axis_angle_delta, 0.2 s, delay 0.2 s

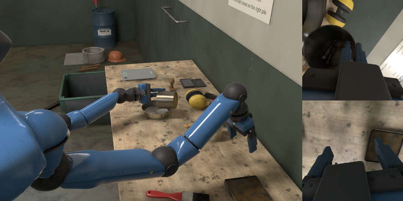R 687 -525 147, 27 -14 -95, -45 -89 0, 94. L 897 -36 128, 83 -55 -9, 25 23 94, 12. Camera -264 -784 812, 72 51 -47, 57 -82 0

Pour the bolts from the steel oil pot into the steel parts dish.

right position: 0.0 0.0 0.0
left position: 0.0 1.3 -0.5; rotation: -0.95 0.30 0.09 10.3; gripper: 0.1
